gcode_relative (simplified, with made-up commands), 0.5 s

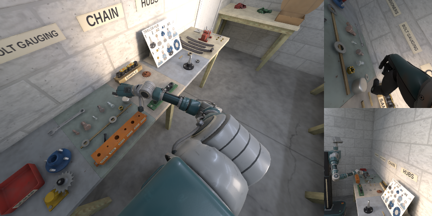R 598 -172 107, 61 0 -79, 53 75 41, 20, tips 17 22 106, 17 71 108, 7 43 74, -10 40 66, -21 39 60. Base. Camera 104 -53 637, 40 -37 -84, -68 -73 0

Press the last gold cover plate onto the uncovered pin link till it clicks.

G91 G1 X0.0 Y0.0 Z0.0 A0.0 B0.0 C0.0 S20.5
M100 (base) -0.4 -7.9 17.5
